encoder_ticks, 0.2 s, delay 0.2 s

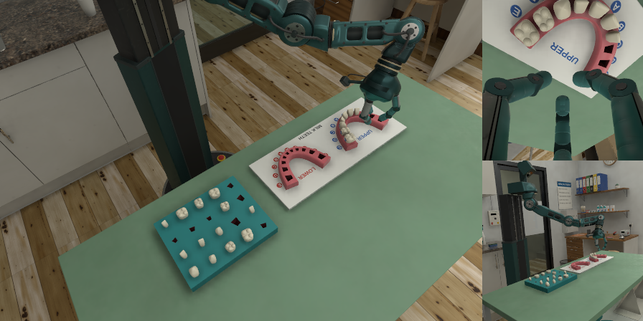R joints -20 56 40 -31 -113 -63, 613 143 111, 7 9 -99, 26 96 11, 30, tips 0 -24 152, 20 11 152, -20 11 152. Torso joints 716. Base. Camera 702 -605 776, -39 48 -78, 83 56 -7
1826,2690,2508,1692,767,1334,30,0,-24,152,20,11,152,-20,11,152,716,0,0,2048

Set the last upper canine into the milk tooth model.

1979,2760,2375,1853,767,1661,29,0,-24,152,20,11,152,-20,11,152,716,0,0,2048
